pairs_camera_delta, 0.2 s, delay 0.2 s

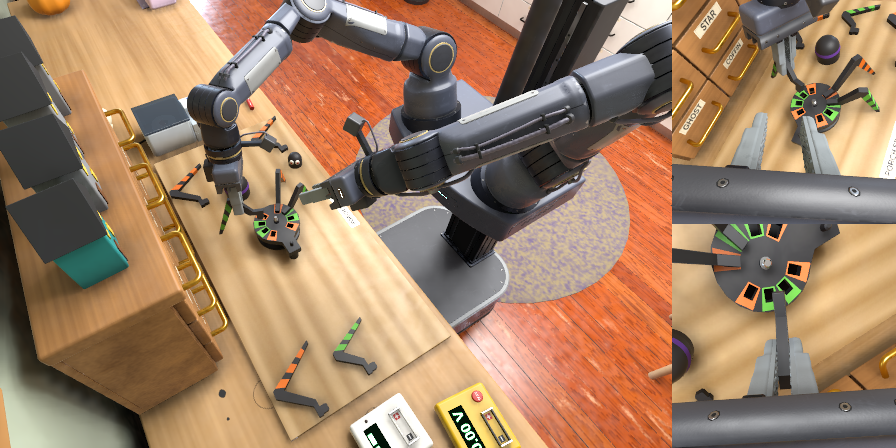R -206 -37 890, 5 77 64, 14 63 -77, 9. L -40 -54 751, -74 16 66, 55 -43 72, 30. Base. Camera 821, 0 -58 -82

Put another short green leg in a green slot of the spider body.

R: position x=-2 y=+10 z=+16 rotation rx=+1.1 ry=-2.1 rz=-0.4 grip=-9 | L: position x=+8 y=-12 z=-2 rotation rx=-13.9 ry=+8.5 rz=+21.8 | base forward=+0 left=+0 turn_left=+0.0
